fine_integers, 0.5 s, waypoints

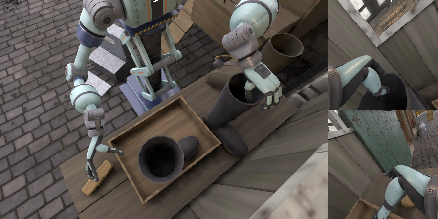R 542 -529 143, 87 22 -44, 22 -98 -5, 96, tips 15 -22 118, 21 112 121, 4 117 119, -12 117 116. L 694 16 353, 36 8 -93, -93 -5 -37, 27, tips 15 -25 124, 21 -67 125, 4 -67 125, -12 -67 122. Camera 700 -367 809, -33 23 -92, 57 82 0
54196,-52931,14314,-25286,-2402,-15694,9600,1542,-2244,11764,2086,11225,12142,396,11663,11944,-1241,11707,11552,69366,1580,35338,-20565,19199,-3090,2664,1485,-2519,12437,2089,-6689,12549,419,-6675,12516,-1232,-6731,12167

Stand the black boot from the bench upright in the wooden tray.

54173,-52946,14341,-25285,-2403,-15699,9600,1546,-2265,11754,2089,11576,11871,391,11662,11949,-1242,11721,11611,69302,1523,34892,-20569,19209,-3092,1008,1502,-3235,12441,2088,-5637,12556,421,-5721,12522,-1232,-5773,12170
